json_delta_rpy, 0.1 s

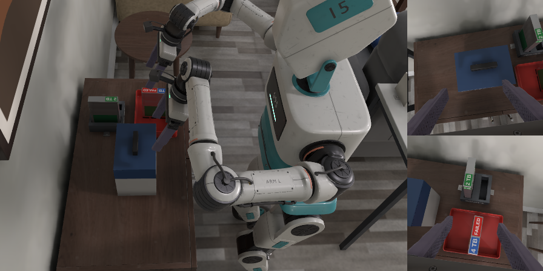R 501 -257 242, 38 1 -93, 1 -100 0, 90. L 474 16 289, 37 1 -93, 1 -100 -1, 108. Base. Camera 464 703 1206, -11 -59 -80, -99 6 9

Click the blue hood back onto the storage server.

{"done": true}
